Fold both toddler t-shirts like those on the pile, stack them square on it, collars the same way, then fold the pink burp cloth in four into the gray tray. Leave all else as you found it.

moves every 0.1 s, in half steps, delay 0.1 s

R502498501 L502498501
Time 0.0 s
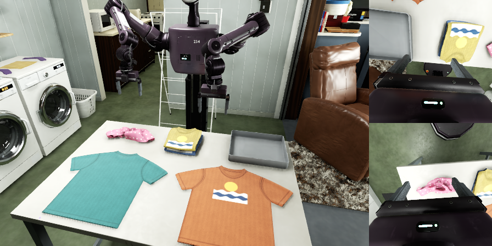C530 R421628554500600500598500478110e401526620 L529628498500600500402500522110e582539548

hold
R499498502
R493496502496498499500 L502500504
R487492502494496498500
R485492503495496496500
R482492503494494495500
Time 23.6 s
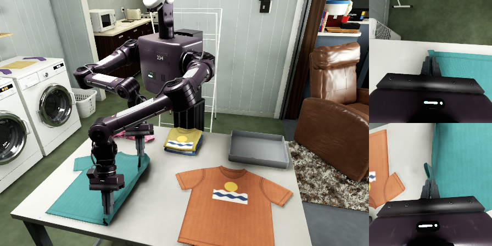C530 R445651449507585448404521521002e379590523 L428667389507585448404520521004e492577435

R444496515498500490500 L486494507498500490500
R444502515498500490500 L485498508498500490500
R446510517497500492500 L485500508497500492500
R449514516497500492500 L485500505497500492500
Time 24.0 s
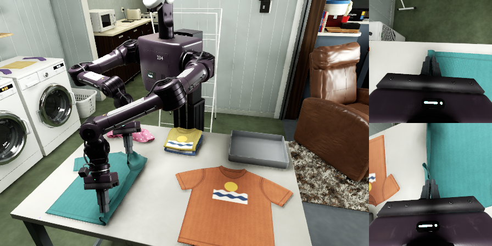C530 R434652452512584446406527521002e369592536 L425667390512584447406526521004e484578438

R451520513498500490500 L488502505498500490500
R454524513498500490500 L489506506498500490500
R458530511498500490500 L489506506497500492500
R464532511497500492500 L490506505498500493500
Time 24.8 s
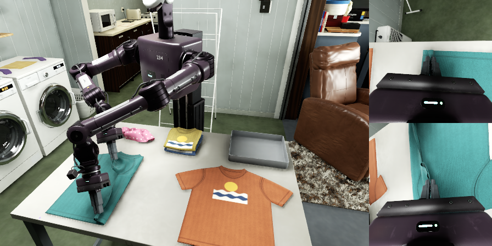C530 R417666456523580444410539520002e362599557 L420670391523580444410539520004e469584448

R486526504 L499506504500500494500
R489524504498500496500 L500504503498500496500
R492520503 L502504504
R495516503500500497500 L503504503500500497500
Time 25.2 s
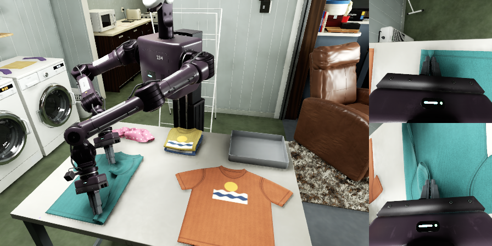C530 R414670457525579443411542519002e361601561 L419672392525579444411542520004e466586452

R499508502
hold
hold
hold
hold
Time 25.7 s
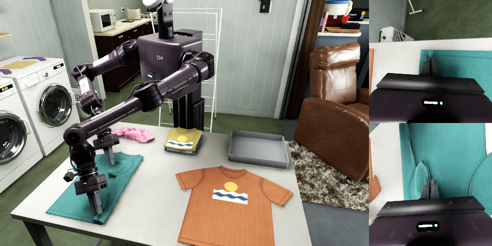C530 R414671457525578443412542519002e362601561 L419672392526579444412543520004e465587453

hold
R504500498 L507496504
hold
hold
L506498502
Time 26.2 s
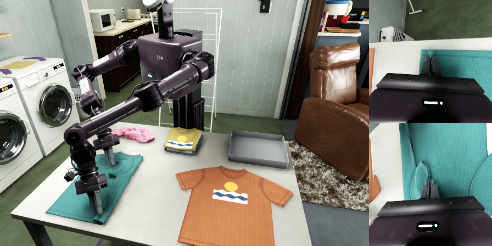C530 R414672456525578443412542519002e362601561 L419672392526579444412543520004e465587452

hold
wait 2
R503498500500500500513 L503498503500500500511
R502496501500500500524 L503496503500500500522
L503494503
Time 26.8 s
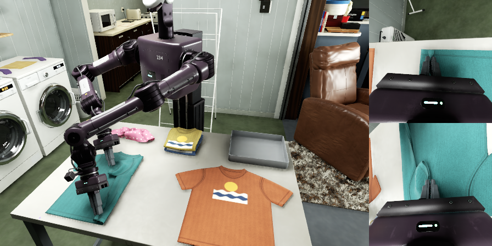C530 R414671456525578443412542519002e362601561 L419672392526579444412543520004e465586453

R499494502500500500534 L500492503499500502532
R495490503 L496490505
R489488504 L492488506
R485486505 L486486507
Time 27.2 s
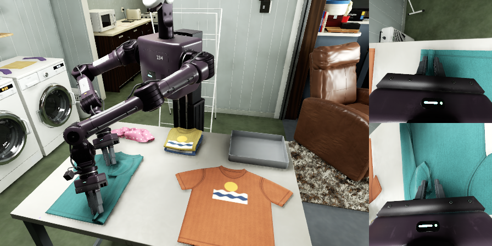C530 R413670457525579444412543519036e361600562 L418670392525579444412542519036e464586453

R479484506 L483484507
R476482506 L482480508
R479480506 L482478508
R488486505 L491486508
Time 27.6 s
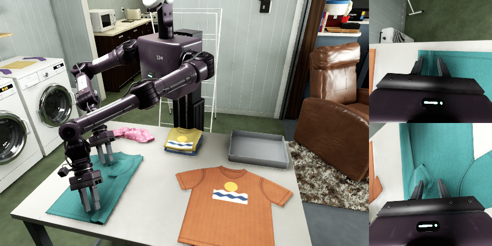C530 R408667458525578443412543519036e360598565 L413667393525579444412542519036e459587460

L500494506
R503498500
hold
hold
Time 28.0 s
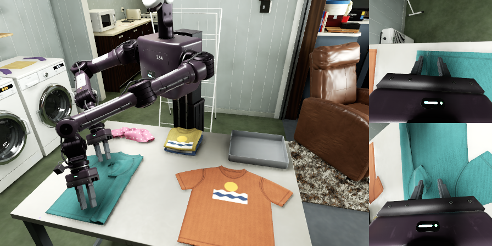C530 R407666458525578443412543519036e359597565 L412666393525579444412542519036e458587461

hold
hold
L510498504
hold
L509496502500500500500
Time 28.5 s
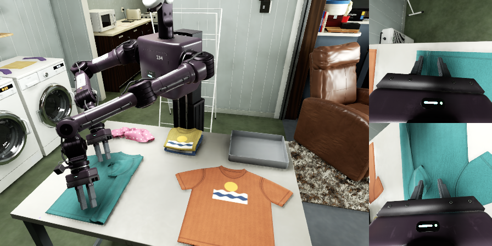C530 R407666458525578443412543519036e359597565 L412666394525579444412543519036e458587460

L506496502
hold
R499496502502500501500 L502494504
R492490503500500506500 L498488506500500506500
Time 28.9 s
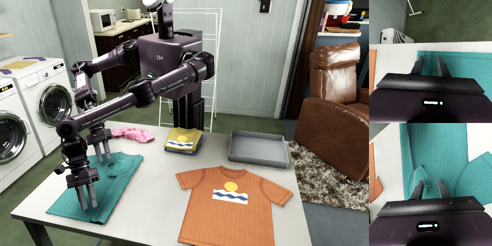C530 R407666458525579444412542519036e359597565 L412666393526579444412543519036e457587462

R485484505501500508500 L491484508502500510500
R478482507502500510500 L483480507502500510500
R471482509504500511500 L475482510504500511500
R464484511504500511500 L468482512502500513500
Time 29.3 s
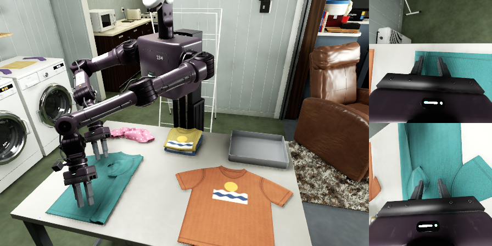C530 R403662459520581445409537520036e358594566 L408663395521581445409537520036e458584460

R464486511504500511500 L468484512501502511500
R468490509502500510500 L470488514502502510500
R471494509501500508500 L471490509502502510500
R470494511501500508500 L474494512501500508500e484508531
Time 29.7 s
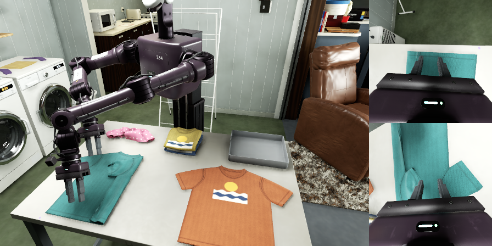C530 R394660462514583446406529520036e357591568 L398660396512583446406528522036e453585467

R465496512502500510500e496484505 L473498513502500510500e497498503
R460498513504500511500 L471500515502498510500e505498491
R455502512502500513500 L463502515504498511500e504502493
R453506515502502513500 L454504516504500514500e501506498
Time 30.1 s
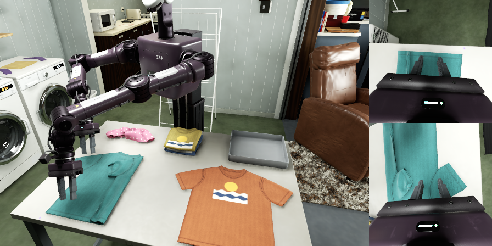C530 R385660464507585448404521521036e357588571 L389660399507585448405521522036e453585467

R450510518502502513500 L454508516502500513500e504516498
R454514516502500513500 L457510516501500514500e508524497
R460518513502500513500 L465516512501500514500e508530497
R464520511502500513500 L468520509501502514500e507532501
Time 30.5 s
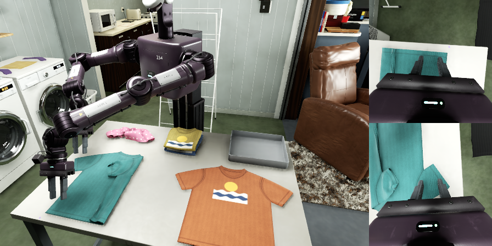C530 R375663467500586449403513522036e356588574 L380663401500586449403513521036e454588467

R472524510504500511500 L477524509502502513500e508532499
R482526508504500511500 L485524508502500513500e509532502
R492524503502500510500 L492522506501500511500e510528498
R496520502502500510500 L499518507502502510500e514530493
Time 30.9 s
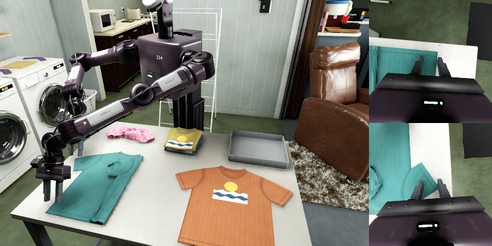C530 R369668469493587451402504522036e357589574 L374669403492587451402504522036e456595467

R499512502 L503508505e508518497
L506500502500500503500e500504503
Le496498505
hold
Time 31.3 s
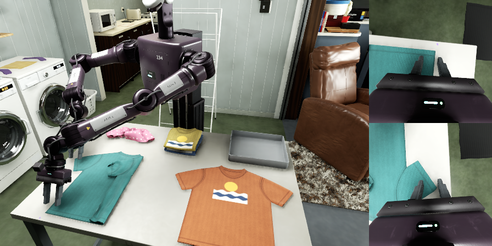C530 R368671469490587451402500522036e357589573 L373671403489587451402500522036e458598466

hold
R503500500 L510500506
R504502501 L512502508
R504504501 L512504508
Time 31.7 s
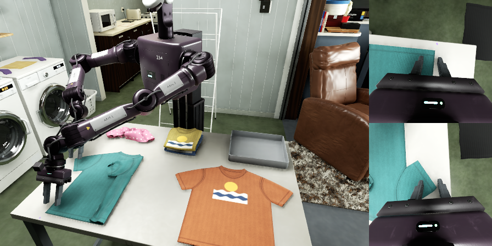C530 R368671469490587451402501522036e357590573 L373671403489587451403500522036e459599465

R506504500 L511504509
R504506501 L511506509
R503506500 L509506505
R503506500 L506504502
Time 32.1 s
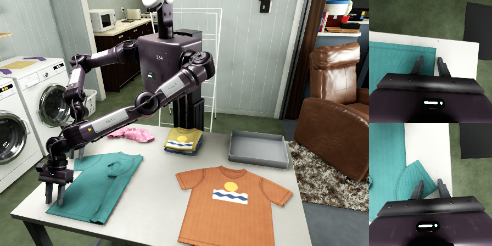C530 R369673469490587451402501522036e357590573 L374673404489587451403500522036e460601465

R503506500 L506504502
R502506501 L507504504
R502506501 L509508502
hold
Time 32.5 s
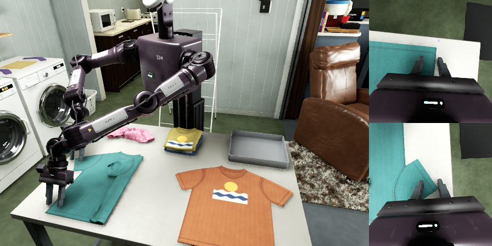C530 R369674469490587451402501522036e357591573 L374674404489586451403500522037e458599467

R502506501502500501488 L509508502500500500487
hold
hold
hold
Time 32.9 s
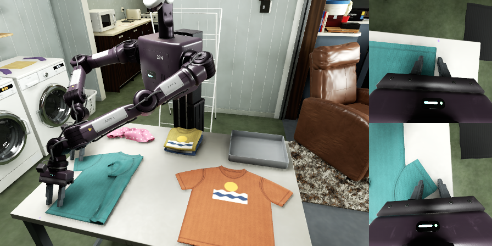C530 R369674469489586451402500522036e357591572 L374674404489586450402501522036e458599467

hold
R500506503502500501497
hold
hold
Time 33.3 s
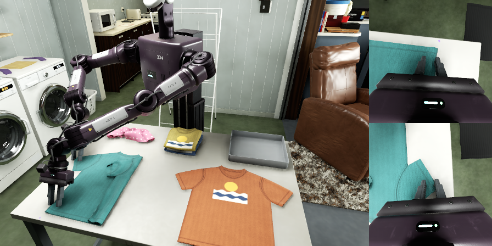C530 R369674469490586451402501522022e357591572 L374674404490586450402501522024e458599467

R499508502502500501490 L506506505502500501490
L506506505502500501490
R499508504502502501497 L506508502502500501490
L505508504503500500491
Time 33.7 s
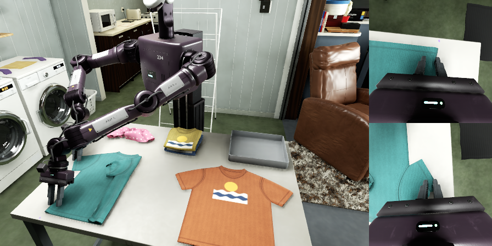C530 R369674469490586450402501521010e357591573 L374674404489586450402501522015e458600467

R497506503
hold
R497508503503500500495 L507506504502502501495
R499508504503500500495 L507506504502502501495
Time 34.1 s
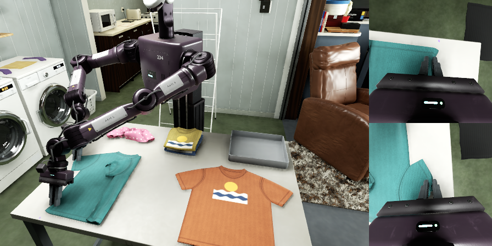C530 R369674469489586450402501522004e357591573 L374674404490586451402501522005e458599467

R500506503 L509508502502500501500
hold
hold
L507508504500500500490
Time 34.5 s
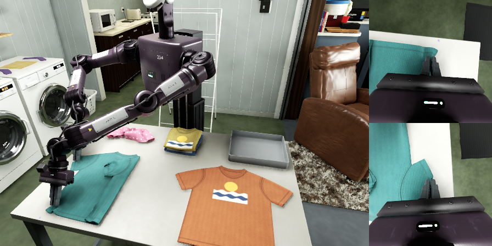C530 R369674469490586451402501522003e357591573 L374674404489586451403500522004e458600466

R500508503
L509508502503500500500
R499506504502500501500
L507506504
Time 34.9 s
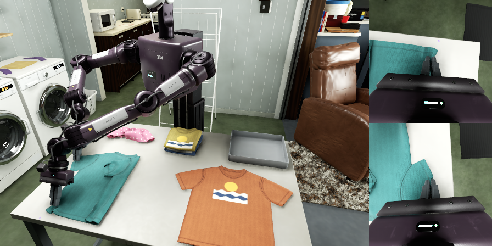C530 R369674469490586451402501522003e357591573 L374674404489586451402500522003e458599466

R500508503
hold
L506508502
hold
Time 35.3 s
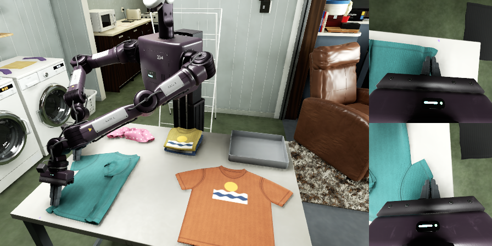C530 R369674469489586451402501522003e357591573 L374674404489586451402500522003e458599467

R500506503
hold
R500508503
hold
hold
hold
R500506503
hold
R500508503
hold
hold
R500506503
hold
R500508503
hold
hold
hold
R500506503
hold
R500508503
hold
hold
hold
R500506503
hold
hold
R500508503
hold
hold
hold
R500506503
hold
hold
R500508503
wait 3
R500506503
hold
hold
R503500503503500503500 L509506502502500501500
R506492502 L509502502502500504500e523526483
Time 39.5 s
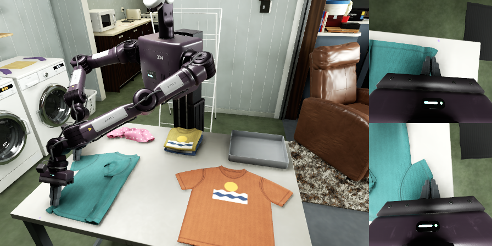C530 R369674469489586451402501522003e357591572 L374674404489586451402500522003e458599467

R510482498502500504500 L511500502e531532479
R514472496500500506500 L514496502502500504500
R518468497502500507500 L514492502502500507500
R521466497502500507500 L514488502502500507500
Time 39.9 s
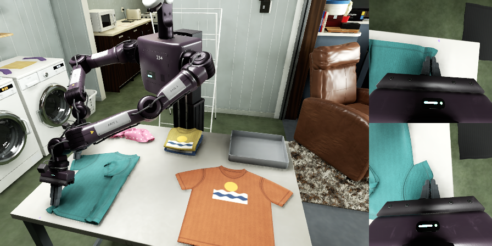C530 R371670469487587452403497522003e357589571 L375673404487587452403497522003e465606462

R525464495502500507500 L514486499502500507500
R528462495502500507500 L514486499502500507500
R533462492502500507500 L514486499502500507500
R536464492503500508500 L515486497502500507500
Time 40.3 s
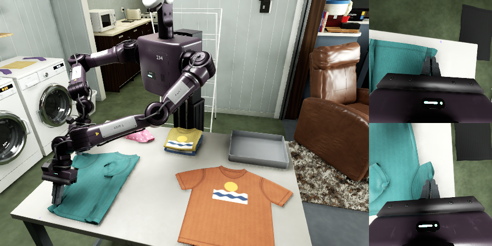C530 R376662467482586453403492522003e357587566 L377671404482586453403492522003e471611458

R540464490502500510500 L515486497502500510500
R546466490502500510500 L518488497502500510500
R549470489503500508500 L521488497502500510500
R552474489503500508500e515484437 L521488497502500510500
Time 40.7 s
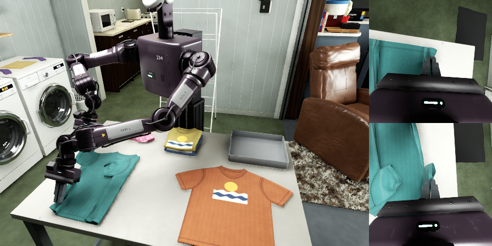C530 R386654465476586455404484521003e359585555 L380668403476586454404484522003e478615456

R556482487502500510500e519470429 L521492497502500510500
R557488486502500510500e527456423 L520492496502500510500
R556494487502500510500e536448422 L521496497502500510500
R556500490504500511500e544452419 L521498497502500510500
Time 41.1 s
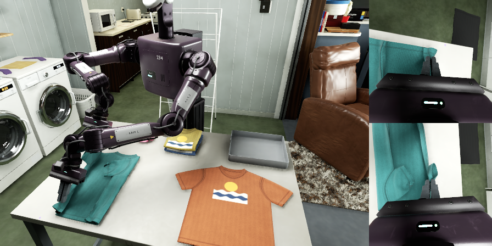C530 R398651462470584456405477521003e365576539 L384666402470584456405477521003e485620455

R553506491504500511500e550464424 L518500497502500510500
R552510489503500508500e553472430 L518500497502500510500
R550518491502500507500e555478437 L517502499502500510500
R546522492501500508500e558482442 L517504499502500510500
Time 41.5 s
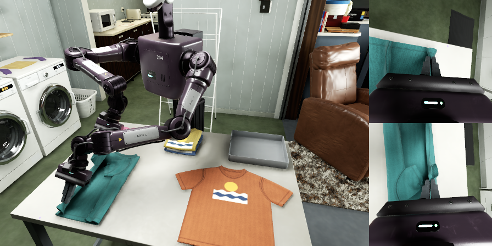C530 R409654459464583458407470521003e377569524 L388667401464583457407470521003e492623454

R541526493501500508500e557488449 L514506499502500510500
R536530495503500508500e559492453 L514508499502500507500
R532530493502500507500e561490457 L511506499502500507500
R528530495502500507500e558494463 L510508501502500507500
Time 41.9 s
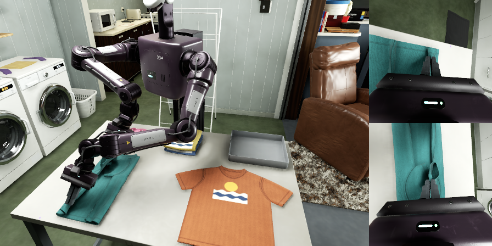C530 R417659457459581459409464520003e390566513 L391668400459581458409465521003e496626454

R523530498502500507500e552498471 L507508501502500507500
R520528499500500506500e541510477 L506506500500500506500
R516526500502500504500e531518482 L507506501500500506500
R513522501502500504500 L503504503500500506500
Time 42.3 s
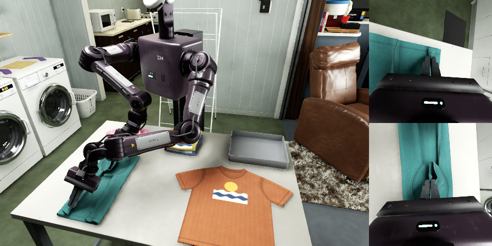C530 R422666456455580460411460520003e400567508 L393671400455580459410460520003e500627455

R510518501500500503500 L503504503
R506514502500500503500 L503504503500500503500
R502508501
hold
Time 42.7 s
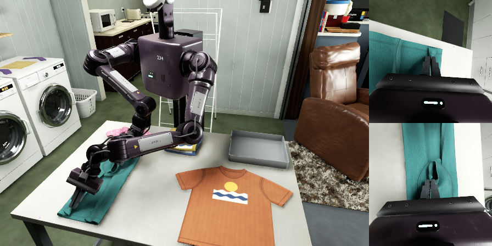C530 R423670456453579460412457520003e403570506 L393672400453579459412458520003e501628455

hold
hold
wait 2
R499498504 L496498502
R498498506 L495498503
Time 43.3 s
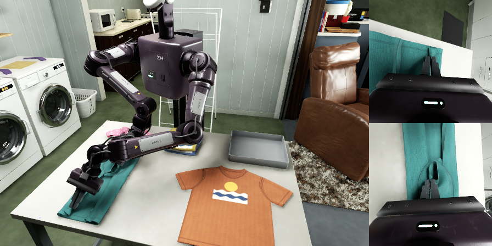C530 R423670456453579460412457520003e403570506 L393672400453579459412458520003e501628455

hold
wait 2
R500498503500500500512 L500498503500500500512
R500498503500500500523 L499496502500500500523
R503496503 L502494501
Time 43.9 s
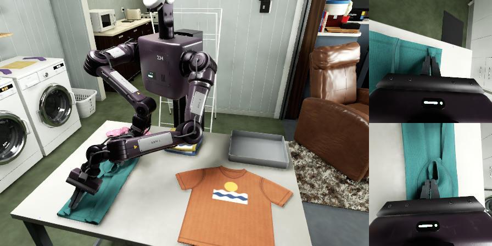C530 R423670456453579460412457520003e403570506 L393672400453579459412458520003e500628455

R504492501500500500529 L504494501500500500529
R507490501 L510492501
R513488501 L513488501
R517486499 L517484499
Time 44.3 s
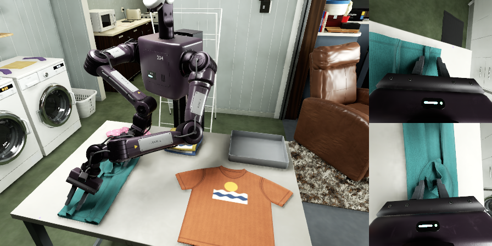C530 R425668456453579460412457519032e404569506 L394670400453579460412458520032e502628455

R521486497 L521482497
R524482497 L524480497
R524476497 L524476497
R518466497e515474497 L520466499e507494492
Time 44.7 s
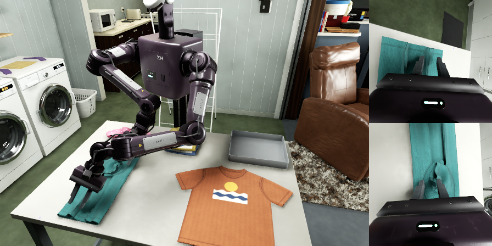C530 R429665455453579460412457519032e408568505 L399667399453579460412458520032e505629455

R514458499e518454500 L514456499
R509454502e519448503 L508452499
R505456504 L503456503
R502472501 L500474503
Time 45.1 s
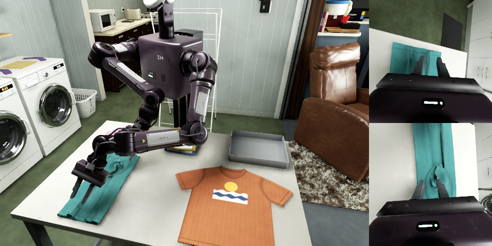C530 R432656454453579460412457520032e411558505 L401658398453578459412457520032e505628454

R499490502 L500490503
hold
hold
B500500501
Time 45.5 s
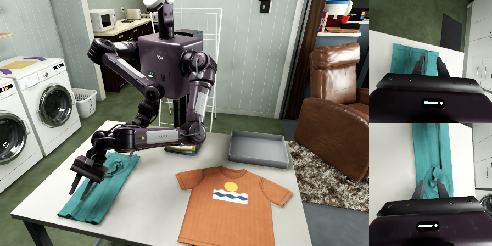C530 R432654454453579460412457520032e411558506 L401656398453579460412458520032e504628454

B503498509
B508495524
B515492541
B520489554
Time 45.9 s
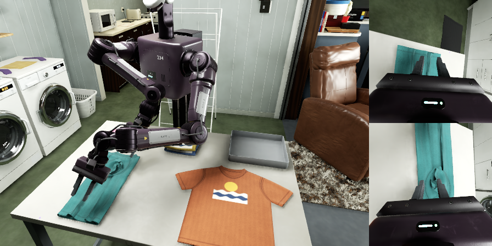C530 R435654451455579458411457515032e410558499 L407655393455579457411458515032e507628454

B523487562
L499498502 B524487566
B524488564
B522489558
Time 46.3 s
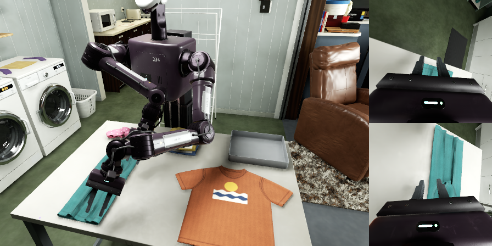C530 R444654438464579450410457498032e412558481 L428656376464579450409458498032e516628455

B517490548
B512493535
B506497518
hold
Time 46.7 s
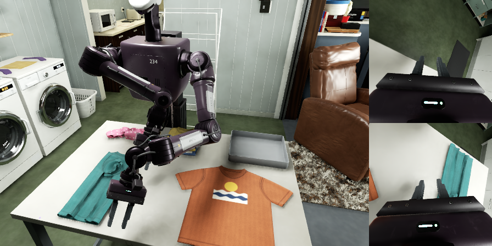C530 R453654431471579446411457486032e415558470 L445656367471579445411458486032e521628457

hold
hold
hold
hold
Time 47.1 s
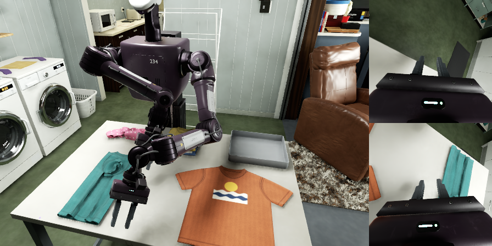C530 R454654431471579446411457486032e415558471 L446656367471579445411458486032e521628457

hold
hold
hold
hold
R497498503500502500500 L499498504500502500500
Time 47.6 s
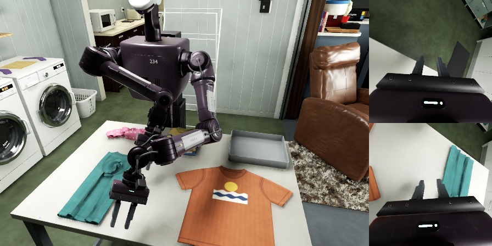C530 R453654431471579446411457486032e415558471 L446656367471579445411458486032e521628457

R490496502501510496500e496490502 L498496506498510499500
R483496504504518490500e490478505 L496496510498516496500
R476494503505522488500e486472507 L494494513497520495500
R472494502506524487500e482476506 L491494513497524495500
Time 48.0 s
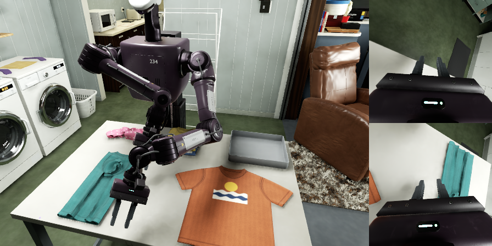C530 R450654431469582451407463496032e413554472 L445655369468579448409460496032e521627456

R469494499506526487500e470484504 L488496514498526496500
R464494498505526485500 L487498515498526496500
R461494496505528485500 L484500515497526495500
R460496494506528487500 L481500516497528495500
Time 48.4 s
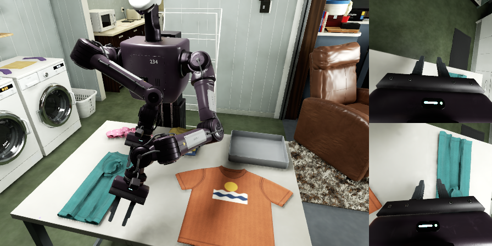C530 R443653430470587461405473513032e405552472 L442655371460579453408463515032e522626455

R458498493507528485500e461496503 L480500517497528495500
R457498492506530484500e464486508 L480500517498528493500
R455498490506530484500e459494507 L477500517498530493500
R454500486506532484500e452506506 L477502517497532495500
